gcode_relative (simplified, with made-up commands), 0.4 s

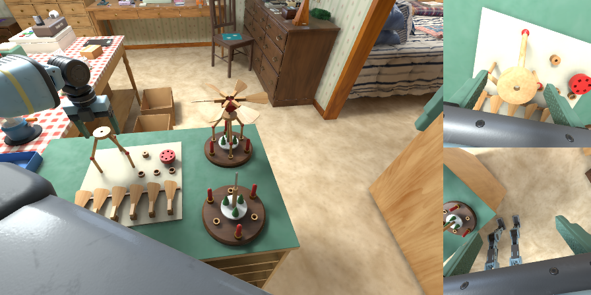R 490 -234 407, 0 0 -100, 0 -100 0, 110. L 447 588 167, -1 0 -100, 56 -83 -1, 84. Base. Camera 123 31 616, 65 26 -71, 38 -93 0

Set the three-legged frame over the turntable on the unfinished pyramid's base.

T2 G91 G1 X-0.1 Y0.0 Z-0.4 A0.2 B-0.4 C0.0 S44.4
